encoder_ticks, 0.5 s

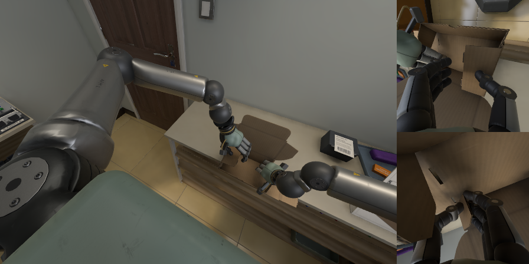R joints 79 37 -108 118 -49 -50 78, 525 -86 830, 57 15 -80, 13 95 27, 0, tips 0 -6 141, 23 9 147, 0 7 147, -23 5 146. L joints 94 41 -106 113 -50 2 72, 487 56 908, 6 -44 -90, 1 90 -44, 46, tips 0 33 144, 23 -30 147, 0 -31 147, -23 -30 147. Torso joints 726. Base. Head 30 50. Camera 117 40 1448, 56 32 -77, 50 -87 0
2947,2467,822,3393,1490,1473,2941,0,0,-6,141,23,9,147,0,7,147,-23,5,146,3122,2514,839,3339,1474,2076,2868,46,0,33,144,23,-30,147,0,-31,147,-23,-30,147,726,0,0,2048,2390,2617

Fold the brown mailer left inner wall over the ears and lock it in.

2941,2461,816,3377,1501,1483,2927,0,0,17,127,23,-9,138,0,-13,138,-23,-12,138,3119,2388,814,3279,1396,2030,2933,44,0,32,146,23,-31,146,0,-31,146,-23,-30,147,724,0,0,2048,2390,2617
